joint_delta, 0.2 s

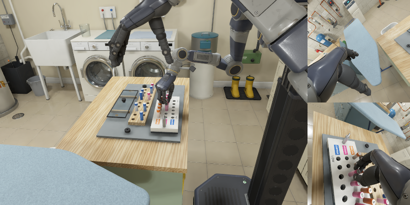R joints 71 15 -87 103 36 -72 -34, 416 -93 96, 0 0 -100, 62 79 0, 8, tips 15 35 124, 24 58 125, 6 59 125, -10 42 56, -22 42 51. L joints 81 90 -48 106 87 -96 23, 420 362 471, 0 0 -100, -100 0 0, 96, tips 15 12 123, 21 -106 124, 4 -106 125, -13 -107 122, -28 -104 102. Torso joints 684. Base. Camera 321 816 627, 15 -85 -50, -99 -15 -5

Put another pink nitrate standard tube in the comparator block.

R522488483491494509485502t500499500i500502500m500502500r500500500l500500500 B500500500
